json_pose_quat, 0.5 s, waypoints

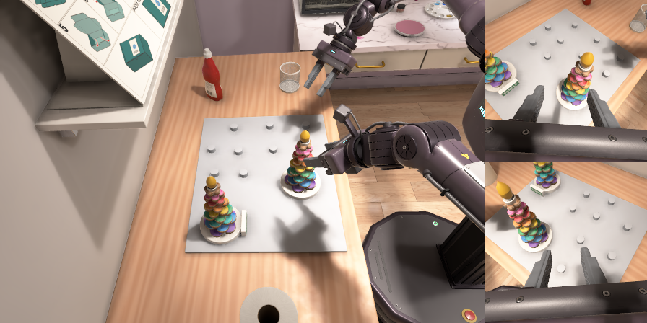R 493 -232 229, 54 46 -71, 64 -77 0, 40. L 509 33 246, 46 -54 -70, -76 -65 0, 60. Camera 626 551 856, 8 -63 -77, -100 -4 -7
{"right": {"position": [0.493, -0.232, 0.229], "rotation": [0.131, -0.868, -0.317, -0.360], "gripper": 0.040}, "left": {"position": [0.509, 0.033, 0.246], "rotation": [0.161, 0.837, -0.389, 0.349], "gripper": 0.060}}

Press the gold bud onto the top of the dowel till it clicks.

{"right": {"position": [0.494, -0.231, 0.230], "rotation": [0.130, -0.868, -0.317, -0.359]}, "left": {"position": [0.496, 0.123, 0.245], "rotation": [0.135, 0.866, -0.322, 0.357]}}
